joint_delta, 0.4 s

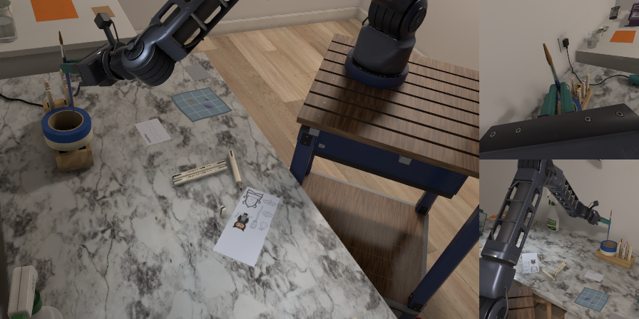R joints -61 45 -6 87 -87 51 -54, 789 584 1014, 92 -8 -39, -8 -100 0, 8. Camera 211 1262 1565, 17 -71 -69, -93 -34 11

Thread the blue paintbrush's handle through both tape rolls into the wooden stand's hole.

R494551489500467496563492
